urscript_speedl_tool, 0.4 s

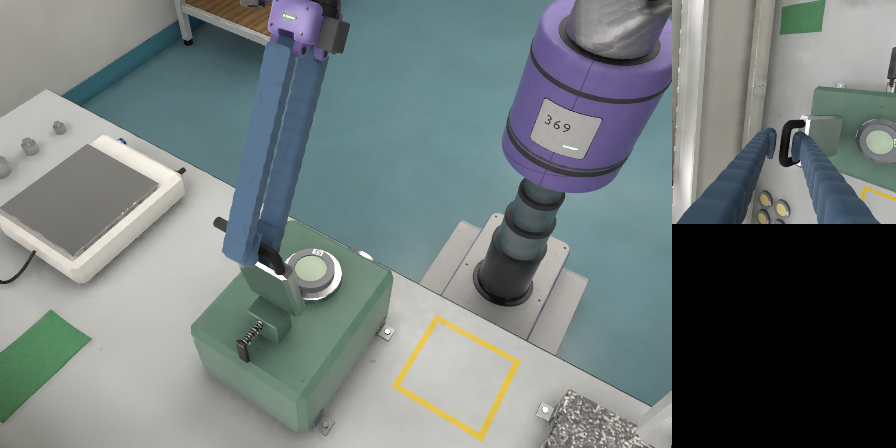R -100 601 460, -25 83 -49, 45 55 70, 28. Camera 1005, 1 78 63, 100 -1 0

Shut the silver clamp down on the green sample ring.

speedl(in_tool([0.000, 0.013, -0.008, 0.02, 0.01, 0.01]), a=5)
rq_move(255)
